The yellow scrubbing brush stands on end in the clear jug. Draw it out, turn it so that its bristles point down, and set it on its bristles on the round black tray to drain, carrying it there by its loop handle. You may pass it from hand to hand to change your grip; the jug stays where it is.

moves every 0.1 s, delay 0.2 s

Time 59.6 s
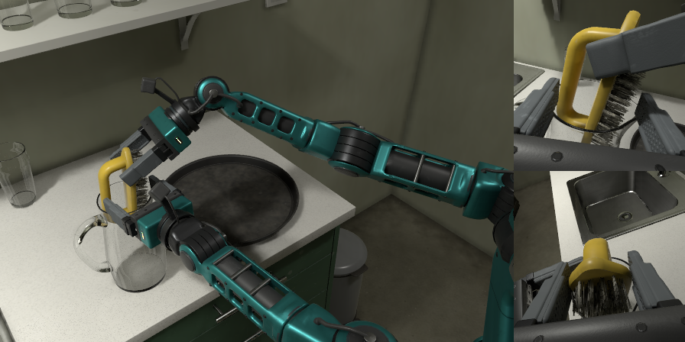C537 R437636430424550457453505588062e546638448 L441646428431505572572499569085e533644339

hold
hold
hold
hold
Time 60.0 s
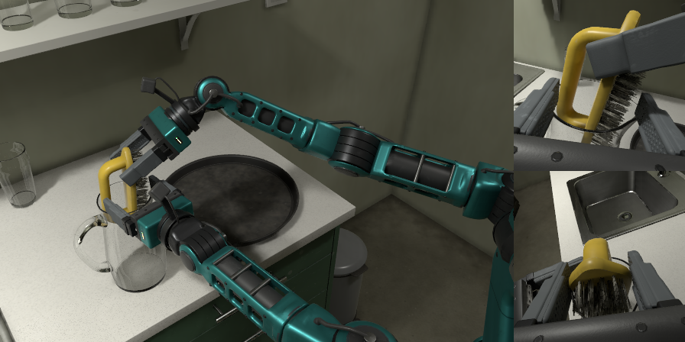C537 R437636430424550457453505588062e546638448 L441646428431505572572499569085e533644339

hold
hold
hold
R500493500
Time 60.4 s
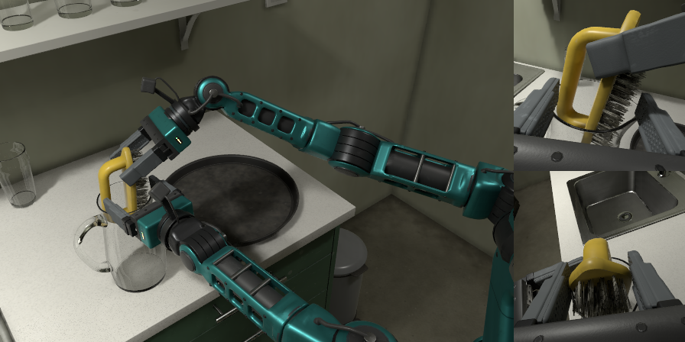C537 R437636430424550457453505588062e546637448 L441646428431505572572499569085e533644339

hold
hold
hold
hold
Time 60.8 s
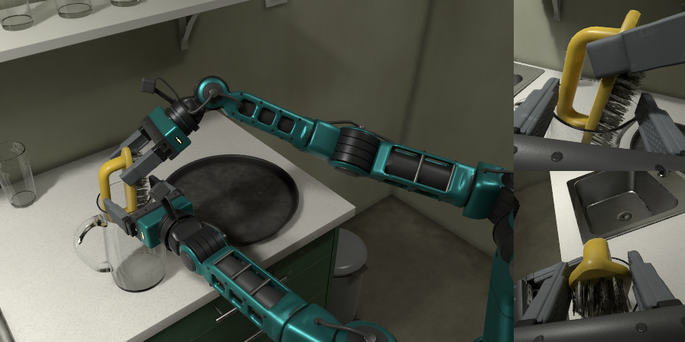C537 R437636430424550457453505588062e546637448 L441646428431505572572499569085e533644339

hold
hold
hold
hold
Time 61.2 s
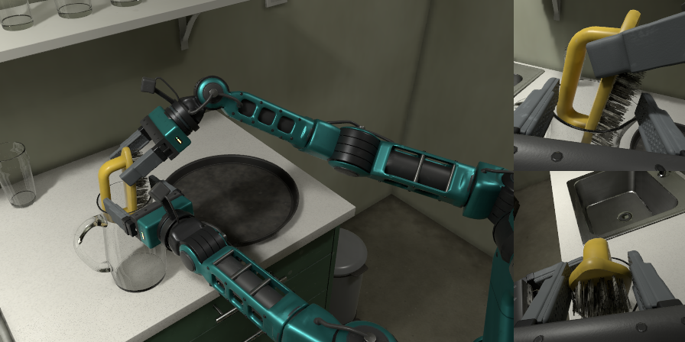C537 R437636430424550457453505588062e546637448 L441646428431505572572499569085e533644339

hold
R500493500
hold
hold
